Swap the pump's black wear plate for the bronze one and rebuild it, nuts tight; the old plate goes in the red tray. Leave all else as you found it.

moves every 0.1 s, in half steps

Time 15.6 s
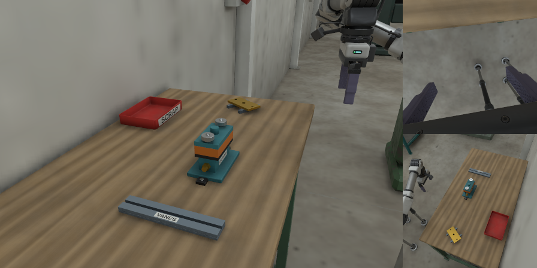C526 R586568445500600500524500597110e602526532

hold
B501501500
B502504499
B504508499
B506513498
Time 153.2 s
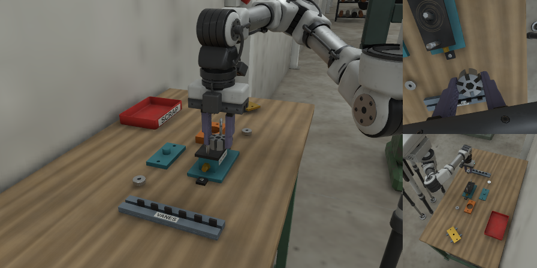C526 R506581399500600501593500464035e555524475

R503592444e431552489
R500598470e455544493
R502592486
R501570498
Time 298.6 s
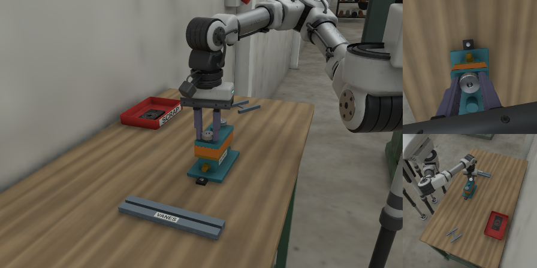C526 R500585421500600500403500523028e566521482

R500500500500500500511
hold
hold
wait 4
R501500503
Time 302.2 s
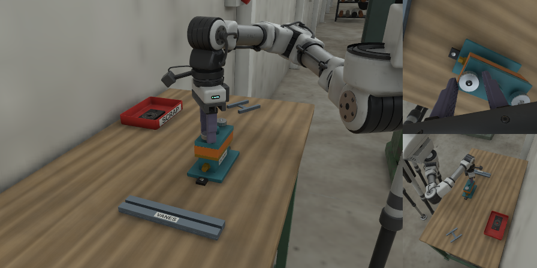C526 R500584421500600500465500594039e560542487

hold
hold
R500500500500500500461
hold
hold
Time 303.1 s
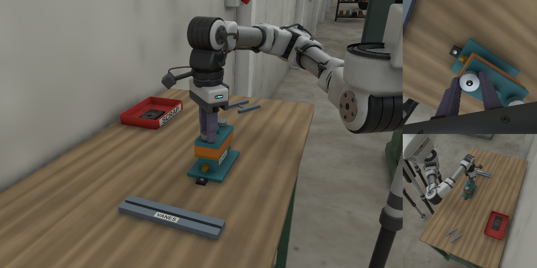C526 R500584421500600500459500591029e560543487

R499500502500570500500e511466496
R499500502500606500500
R499500502500620500500
R499500502501622498500
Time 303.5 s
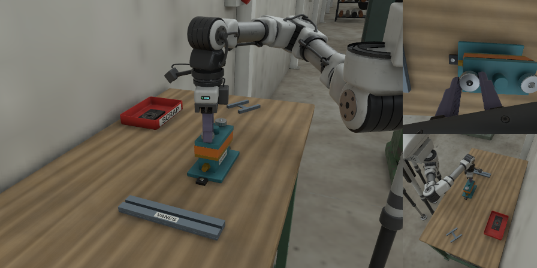C526 R500584420500600500519500598029e562535486

R498500504500622500500
R498500504500622500500
R498500504502622501500e514458489
R498500504502622501500e508476492
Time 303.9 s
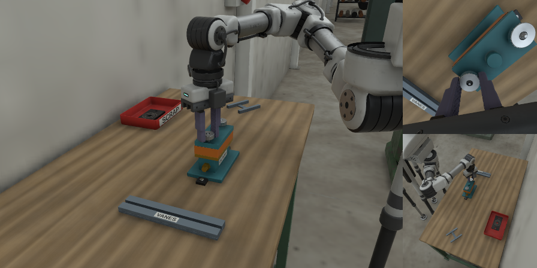C526 R500584420500600500585500552029e565526484

R500500504501622498500e500502500
R500500504501622498500e502498501
R500500504501622498500e499502502
R502500505503622499500e503488497
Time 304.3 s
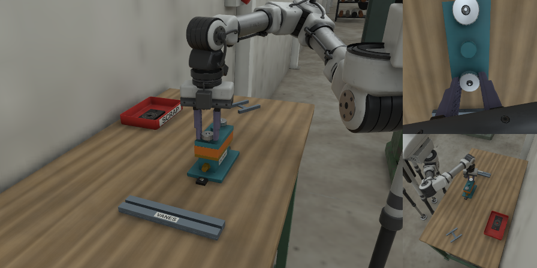C526 R500584420500600499596500471029e565526484

R502500505501622498500e502500501
R502500505501622498500e503492497
R503500503501622498500e500502500
R503500503501622498500e501496498
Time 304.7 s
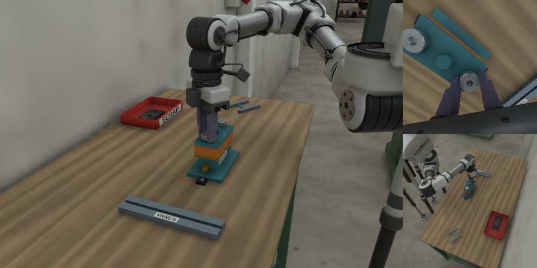C526 R499584420499600500543500410029e566525484

R505500504501622498500e498510504
R505500504501622498500e499496497
R505500502501622498500e499504502
R504500502499622497500e503492497
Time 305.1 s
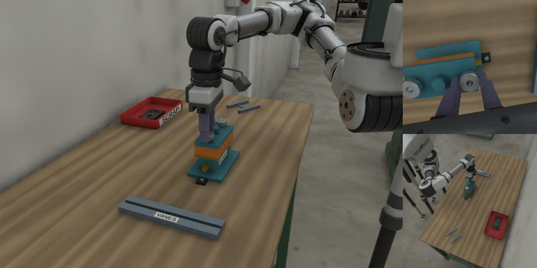C526 R499584421499600500461500408029e566525484

R504500502499620497500e500502500
R504500502501620498500e499504502
R504500502500622500500e499506502
R503500499500622500500
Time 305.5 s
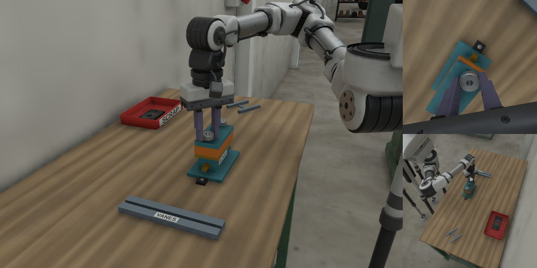C526 R500585421500600500406500467029e566526484

R503500499500622500500e509466489
R503500499500596500500e506480492
R500500500500550500500
R500500500
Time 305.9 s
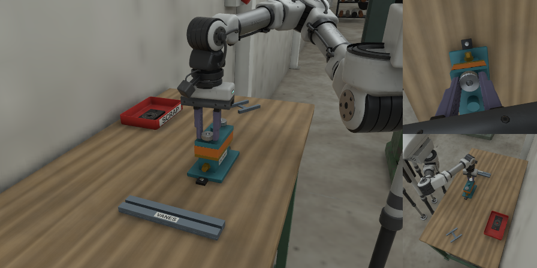C526 R500585421500600500405500530029e567522482

R500500500500502500500
hold
hold
R500500500500500500511
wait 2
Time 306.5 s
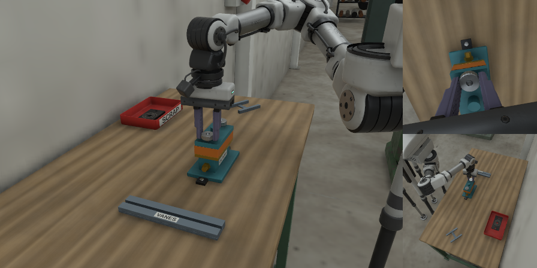C526 R500585421500600500405500531034e567522482

hold
R500500500500492500500
R500500500500456500500
R500500500500416500500
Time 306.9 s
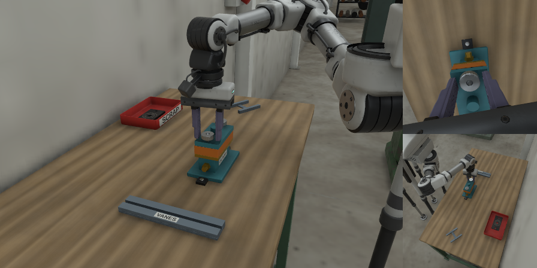C526 R500584421500600500402500520040e566523483

R500500500500394500500
R500500500500390500500e483554514
R500500500500390500500
R500502500500390500500
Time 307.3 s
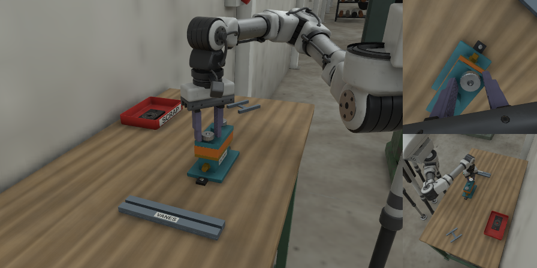C526 R500584421500600500415500448040e563533486

R500502500500388500500
R500500500500388500500
R500500500500388500500e496508500
R500500500500390500500
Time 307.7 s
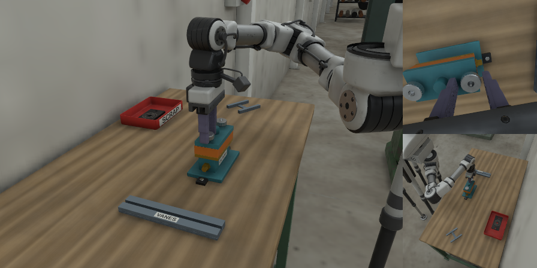C526 R500585421500600500477500403040e561540487

R502500501502390501500e504490500
R500500500500388500500e500500500
R500500500500388500500e496502498
R500500500500388500500e500502500
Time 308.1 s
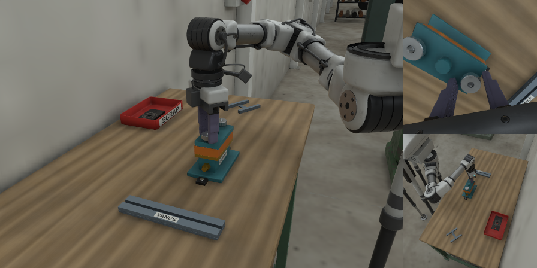C526 R500585421500600500551500414040e561540487

R500500500500390500500
R500500500500390500500e503492499
R498500499500388500500e500498500
R500500500500388500500e504490500
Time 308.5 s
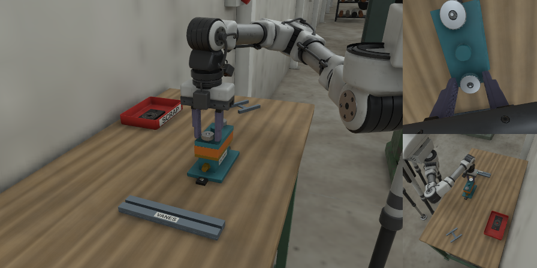C526 R500585421500600500597500475040e561539487

R500500500498388499500e500500500
R500500500500390500500
R500500500500390500500e500500500
R500500500500388500500e500502500
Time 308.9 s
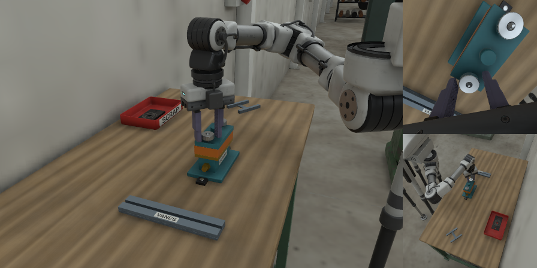C526 R500585421500600500587500550040e561540487

R500498500500388500500e503492499
R500500500500388500500e500500500
R500500500500390500500e498500499
R500500500500390500500e502498501
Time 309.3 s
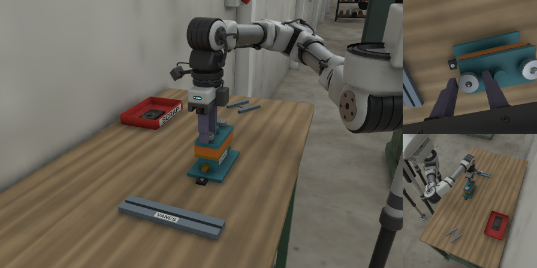C526 R500585421500600500527500596040e561540487

R500500500500390500500e497506501
R502500501500396500500
R500500500500432500500
R500500500500472500500
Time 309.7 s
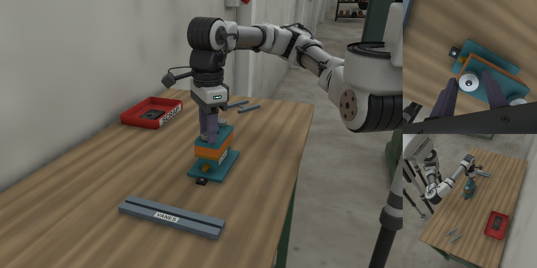C526 R500584421500600500461500592040e560543487

hold
R500500500500500500460
hold
hold
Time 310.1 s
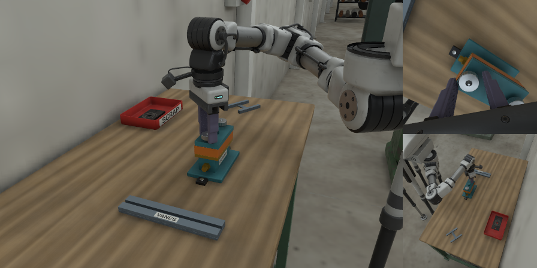C526 R500585421500600500459500591034e560543487

hold
hold
hold
R499500502500508500500
R499500502500546500500
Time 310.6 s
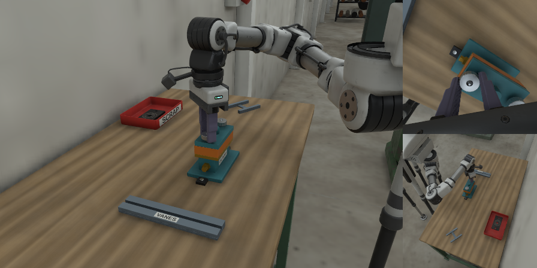C526 R500585421500600500461500592029e560543487

R499500502500590500500
R499500502500616500500
R499500502500622500500e517446490
R499500502500622500500
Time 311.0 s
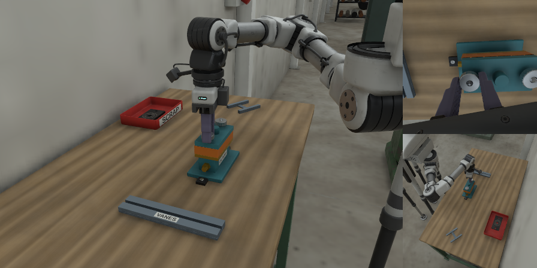C526 R500585420500600500529500596029e563535486

R498500504500622500500
R498500504501622498500
R498500504501622498500e509474495
R500500504502622501500e505482494
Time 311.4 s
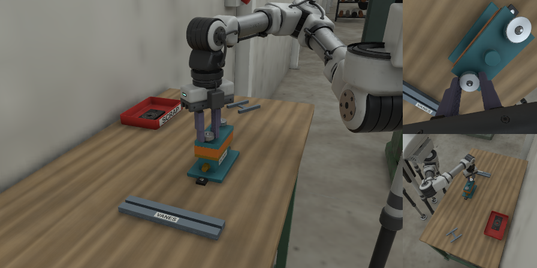C526 R500585420500600499590500543029e565526484

R500500504502622501500e502500501
R500500504501622498500e503490497
R500500504501622498500e499504502
R502500505501622498500e503492497
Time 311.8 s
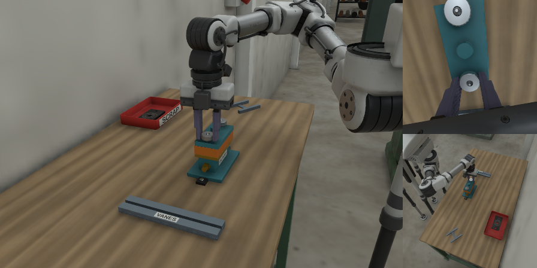C526 R500585420500600499592500462029e565526484

R502500505501622498500e500502500
R503500503501622498500e500500500
R503500503501622498500e498508504
R503500503501622498500e501496498
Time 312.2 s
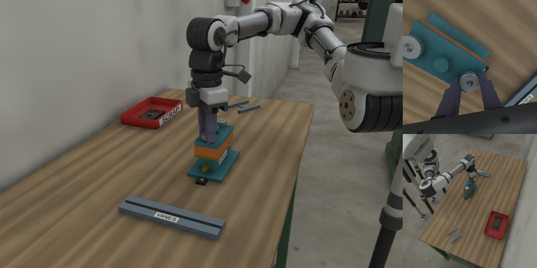C526 R500585420499600500533500406029e565526484

R503500503501622498500e500502500
R503500503501622498500e503496499
R504500502501622498500e497502501
R504500502501622498500e501492498
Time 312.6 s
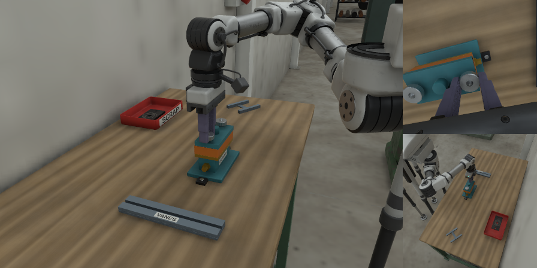C526 R500585421499600500452500412029e565526484

R504500502498622499500e504502502
R504500502498622499500e503496497
R502500501500620500500e500502500
R502500501501620498500
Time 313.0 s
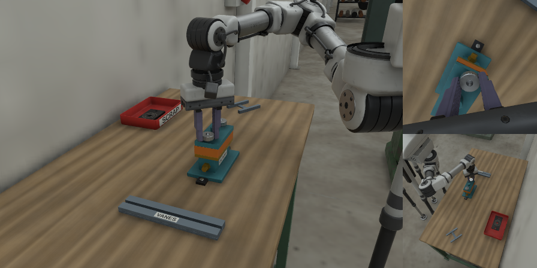C526 R500585421500600500403500477029e566525484

R502500501500614500500e509466489
R502500501500574500500
R500500500500530500500
hold
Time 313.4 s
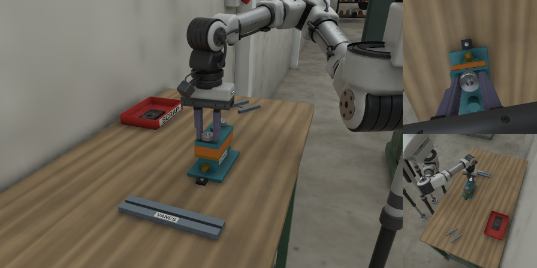C526 R500585421500600500405500530029e567520482

hold
R500500500500500500511
hold
hold
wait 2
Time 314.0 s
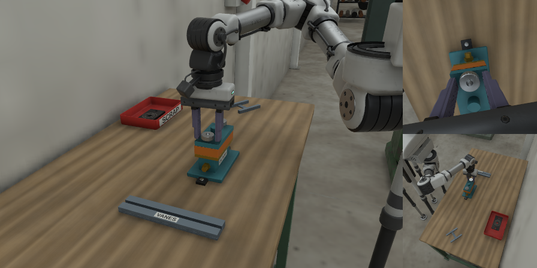C526 R500585421500600500405500530040e567520482

hold
R500500500500492500500
R500500500500454500500
R500500500500412500500
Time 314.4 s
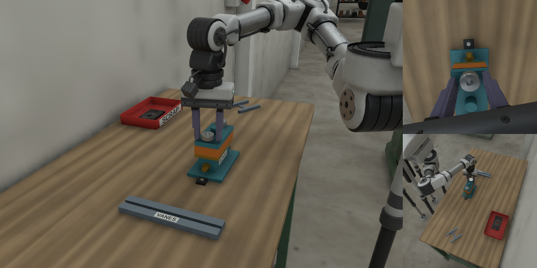C526 R500585421500600500401500510040e567522483

R500500500500386500500
R500502500500380500500e483556514
R500502500500380500500
R500500500500380500500
